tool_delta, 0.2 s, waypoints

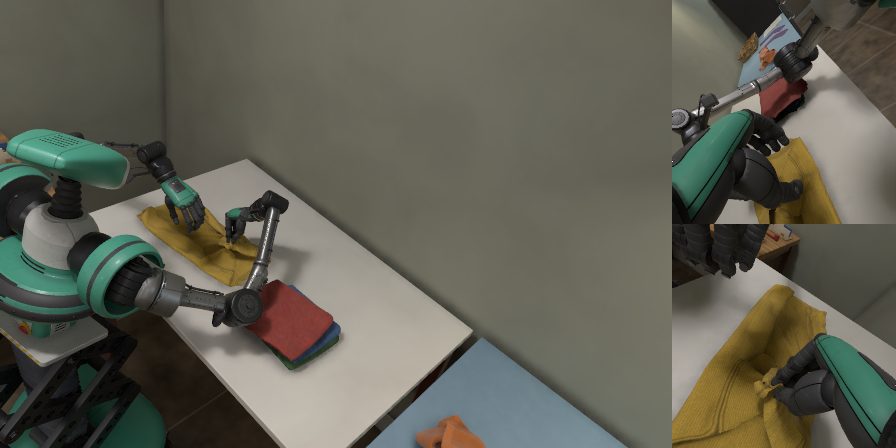R -130 1120 1274, -15 98 -14, -78 -3 62, 0, tips 12 39 124, 22 49 125, 3 51 126, -13 47 121, -28 49 109. L -262 1030 1206, 17 98 -4, -78 16 60, 47, tips 15 -16 125, 21 -78 125, 4 -78 125, -13 -78 122, -28 -80 109. Base. Camera 1197, 11 61 78, 98 -18 0

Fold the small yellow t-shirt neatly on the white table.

R505500511500499500500t508540477i496476487m502487493r500500500l500500500 L504501499501500500500t500501500i500499500m500500501r500500500l500500500 B500500500
